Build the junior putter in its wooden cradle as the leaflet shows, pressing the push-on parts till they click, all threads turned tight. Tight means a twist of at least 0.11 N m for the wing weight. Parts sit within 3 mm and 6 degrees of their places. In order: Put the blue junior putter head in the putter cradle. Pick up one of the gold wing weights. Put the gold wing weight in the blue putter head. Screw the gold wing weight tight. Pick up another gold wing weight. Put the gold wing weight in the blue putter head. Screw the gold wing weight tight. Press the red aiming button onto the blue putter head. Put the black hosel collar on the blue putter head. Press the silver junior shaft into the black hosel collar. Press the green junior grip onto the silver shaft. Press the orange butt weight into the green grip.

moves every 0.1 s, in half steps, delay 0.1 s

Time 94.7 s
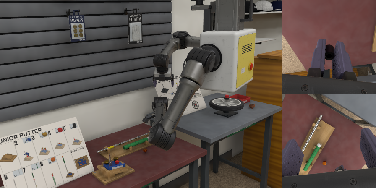C516 R530607664511588546597500477094e563545712 L516665613500600501472499596015e513631532

L401470422497486501500
L402474420500484500500e473442421
L401478418500484500500e479440422
L400482419500484500500e481438427
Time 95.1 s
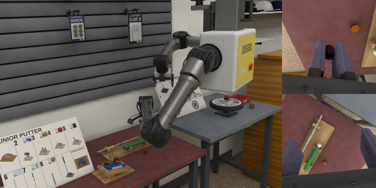C516 R530607664511588546597500478094e563545712 L498660598500600500462500593015e508622519

L397486420500484500500e484438435
L398490418499484502500
L401496418499486502500
L400502419500486500500
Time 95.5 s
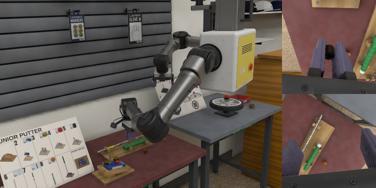C516 R530607664511588546597500477094e563545712 L474657579500600500451500587015e504606503

L402510420500484500500
L408518426499484502500
L432530445499488502500
L457536465
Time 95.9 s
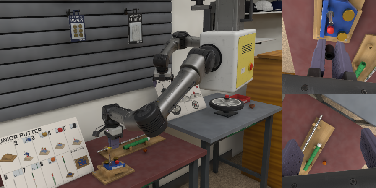C516 R530607664511588546597500477094e563545712 L455661564500600500442500581015e502600499

L482526486500498500500
L496510495
hold
L500500500
hold
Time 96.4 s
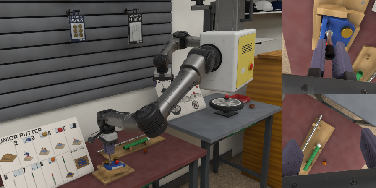C516 R530607664511588546597500477094e563545712 L453664562500600500441500581015e503600499

hold
L502504501
L502508501
L500510500
L500508500
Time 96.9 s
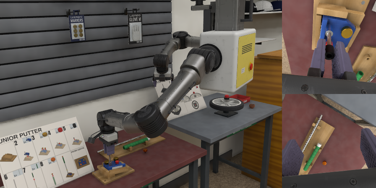C516 R530607664511588546597500477094e563545712 L453665562500600500441500581015e503601499

L499506502
L500504500
L500502500
hold
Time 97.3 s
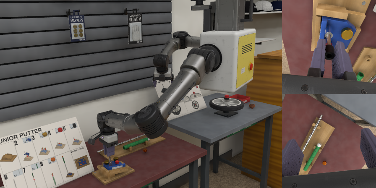C516 R530607664511588546597500477094e563545712 L453666562500600500441500581015e503602500

hold
L500506500
L500512500
L500518500e508516506
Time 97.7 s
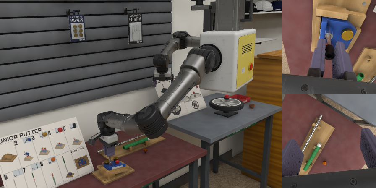C516 R530607664511588546597500477094e563545712 L453668562500600500441500581015e503602500

L500522500
L500526500
L500524500
L500520500
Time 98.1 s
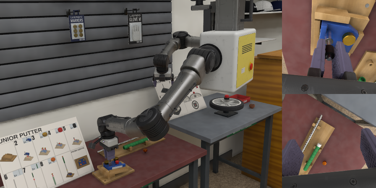C516 R530607664511588546597500477094e563545712 L453672562500600500441500581015e504606502

L500518500
L500514500
L500510500
L500506500
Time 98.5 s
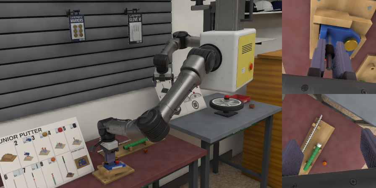C516 R530607664511588546597500477094e563545712 L453676562500600500441500581015e505607503

hold
hold
L500500500
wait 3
R475494478485502503500e496480494 L500500500500500500510
R447490455467504508500e491482486 L500496500500500500508
R415500429450506515500 L500472500
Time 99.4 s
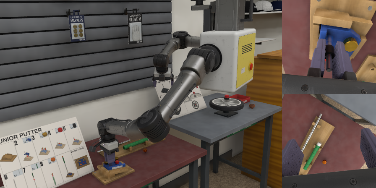C516 R527606661510592539597500476094e562542711 L453676562500600500441500581015e505607503

R395518410437508517500e483574489 L499448502
R386532403431508521500e479600480 L495440511499500502500
R387542404431508521500e483608476 L487452529498500504500
R395556412435508521500e487608469 L474474568494498508500
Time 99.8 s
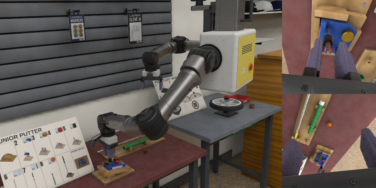C516 R505610642499600495596500471094e558560706 L452665563499600499441500581023e502603502

R403570421442508522500e489608461 L465494603491498513509
R432570445458506517500 L458508622489498517500
R462562469477504510500 L454518625487500516500
R484540487490502506500 L454530625487500516500
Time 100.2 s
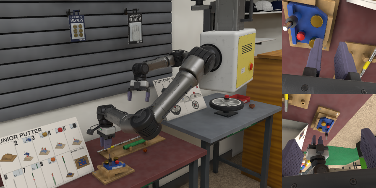C516 R489622629488592462594499467094e556575700 L445664581491599494440500580023e497611518

R495516497 L455538623489498517500
L458554616489498517500
L463564602490500515500
L475568570493500510500
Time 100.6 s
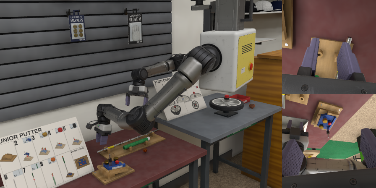C516 R487627627485590459594500466094e556580699 L435674610479597484440500580032e492618555

L487560538496500507500
L495538513
hold
L499504497
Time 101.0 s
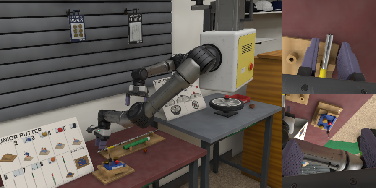C516 R487627627485590459594500466094e556580699 L432684617475595481439500580032e493618565

L499502497
hold
hold
L502520501
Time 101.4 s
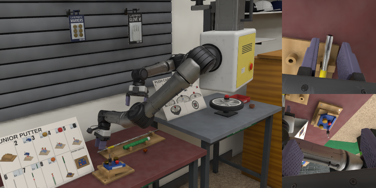C516 R487627627485590459594500466094e556580699 L432684617475595482440500580032e493618564

L503538504
L506542505
L506536505500500500468
L504522502
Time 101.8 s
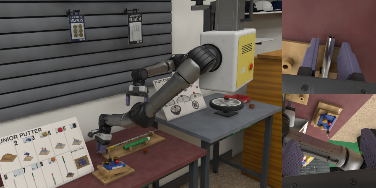C516 R487627627485590459594500466094e556580699 L433692618476595482440500580032e495620569

hold
hold
hold
hold
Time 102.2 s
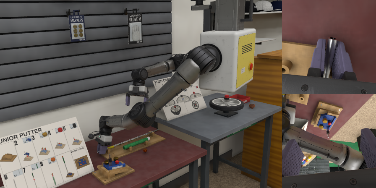C516 R487627627485590459594500466094e556580699 L433693618475595482440500580012e495620569

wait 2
L500498500
L500482500
L501462498
L501444494503496495500
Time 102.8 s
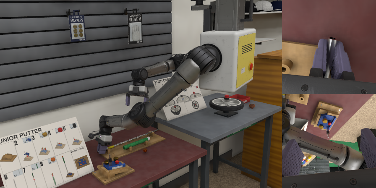C516 R487627627485590459594500466094e556580699 L433690618475595482440500580011e494619567

L506436485507488490500
L514432473515478483500
L519436463522470475500
L520446456525464473500
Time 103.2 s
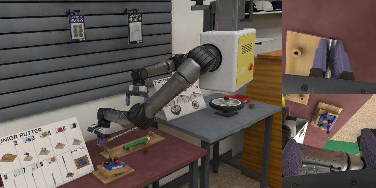C516 R487627627485590459594500466094e556580699 L435677614485598487431499572011e493618555

L520456456529462474500
L520464456530464477500
L520468456531464480500
L519472458531464482500
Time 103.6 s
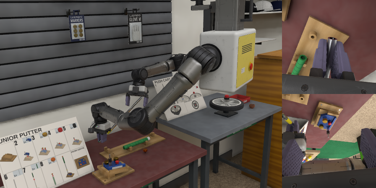C516 R487627627485590459594500466094e556580699 L439668606502600504416499554011e494619545

L517474457535464484500
L517478459536464487500
L517480459535464489500
L516480461536466491500e557524446
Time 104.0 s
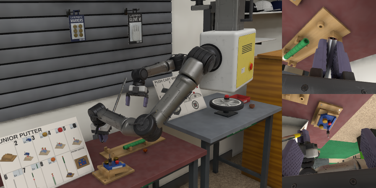C516 R487627627485590459594500466094e556580699 L443662596508594533403499526011e504623528

L514480460537466494500
L512484459538464497500
L512486459537464499500
L513486457537464503500
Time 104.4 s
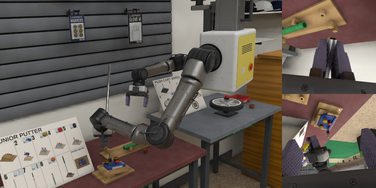C516 R487627627485590459594500466094e556580699 L446658587500581558400500500011e518628518

L511486456536464505500
L509490455537464508500
L509492457536464509500
L509494455535464511500
